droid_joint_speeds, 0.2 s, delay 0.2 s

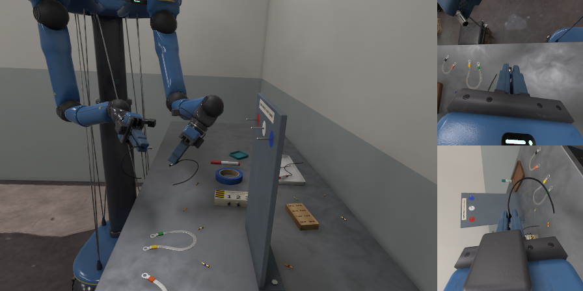R joints -31 0 106 -33 -39 106, 593 0 223, 94 16 -30, -23 -34 -91, 9. L joints 4 21 85 40 -103 64, 567 106 152, 3 -63 -78, -83 42 -37, 9. Torso joints 785. Base. Camera 1400 -149 520, -84 42 -34, 44 90 5

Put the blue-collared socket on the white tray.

[-0.16, 0.22, -0.37, -0.27, 0.23, 0.49, 1.00, 0.35, 0.04, -0.19, 0.82, 0.18, 1.21, 1.00, 0.000, 0.000, 0.000, 0.00]
